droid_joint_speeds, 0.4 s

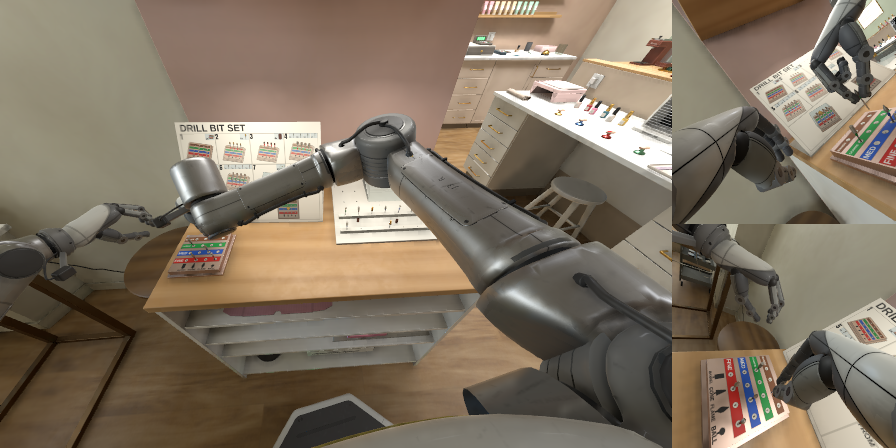R joints 91 17 -87 96 48 -60 77, 614 224 84, 5 3 -100, 82 57 6, 0, tips 17 42 134, 18 58 136, 7 47 74, -11 44 66. L joints 13 56 -3 109 80 -40 -19, 669 383 75, 47 -33 -82, -67 47 -57, 15, tips 16 -35 134, 24 -66 136, 6 -66 135, -11 -67 131. Torso joints 637. Base. Head -14 45. Camera 134 -15 518, 68 -17 -71, -24 -97 0

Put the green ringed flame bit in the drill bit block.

[-0.04, -0.05, -0.03, -0.04, -0.05, 0.02, 0.02, 1.00, 0.000, 0.000, 0.000, 0.000, 0.000, 0.000, 0.000, 0.000, 0.000, 0.000, 0.000, 0.000, 0.00, 0.00, 0.00, 0.00, 0.01, 0.00, -0.01, 0.86, 0.000, 0.000, 0.000, 0.000, 0.000, 0.000, 0.000, 0.000, 0.000, 0.000, 0.000, 0.000, 0.003, 0.000, 0.000, 0.000, 0.00, 0.00]
